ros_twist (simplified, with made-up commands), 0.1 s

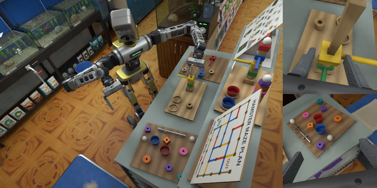R 434 -320 245, 77 0 -64, 0 -100 0, 110. L 479 203 146, 35 -68 -65, -89 -46 1, 56. Base. Camera 1071 -462 1010, -60 27 -75, 55 82 -16

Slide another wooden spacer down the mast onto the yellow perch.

right_twist: {linear: {x: 0.000, y: 0.000, z: 0.000}, angular: {x: 0.00, y: 0.00, z: 0.00}}
right_gripper: {position: 0.110}
left_twist: {linear: {x: -0.008, y: 0.024, z: 0.022}, angular: {x: 0.00, y: 0.00, z: 0.00}}
left_gripper: {position: 0.056}
cmd_vel: {linear: {x: 0.000, y: 0.000}, angular: {z: 0.00}}
